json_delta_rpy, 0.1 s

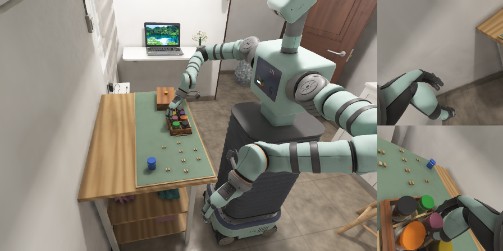R 466 -154 67, 0 1 -100, 87 50 0, 31, tips 13 17 104, 21 60 105, 5 60 105. L 442 438 146, 0 -1 -100, -90 -43 0, 50, tips 12 -8 104, 20 -70 105, 5 -70 105. Base. Camera 617 729 695, -20 -77 -60, -98 21 6

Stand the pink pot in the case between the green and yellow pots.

{"right": {"position": {"x": -0.2, "y": 0.3, "z": -1.6}, "grip": 0.20}, "left": {"grip": 0.63}}
